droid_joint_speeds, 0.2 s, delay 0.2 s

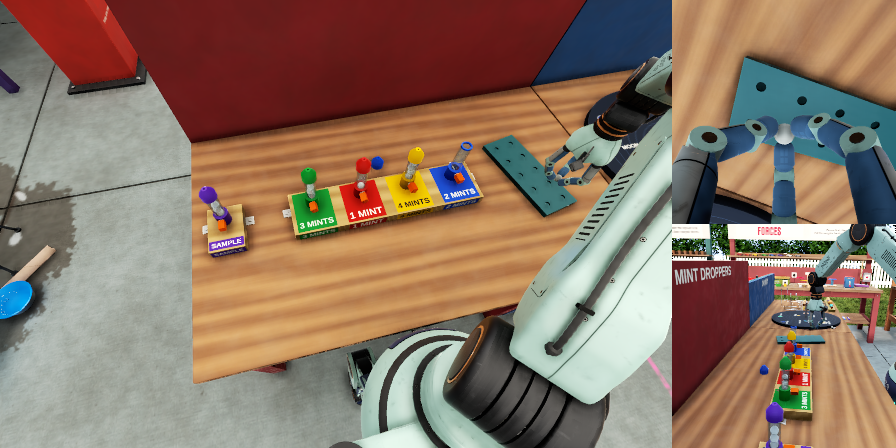R joints 52 40 87 6 49 -56, 336 -450 90, -1 0 -100, 100 0 -1, 14, tips 0 -14 146, 13 8 146, -13 8 146. Torso joints 292. Base. Head -14 62. Camera 34 194 685, 45 -11 -88, -24 -97 0

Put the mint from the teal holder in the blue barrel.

[-0.39, -0.39, 0.26, -0.05, 0.10, 0.43, 1.00, 0.000, 0.000, 0.000, -0.006, -0.005, -0.005, 0.005, -0.001, 0.000, 0.000, 0.000, 0.000, 0.00, 0.00, 0.00]
